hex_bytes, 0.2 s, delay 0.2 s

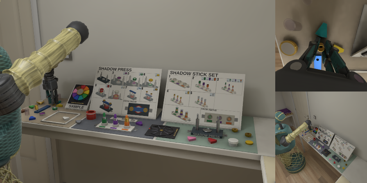R -568 552 1789, 5 99 10, 83 2 -56, 19. Base. Camera 584, 0 27 96, 100 1 0

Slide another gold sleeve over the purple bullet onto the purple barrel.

7D592A6BC7F77FA7D2E47800800800
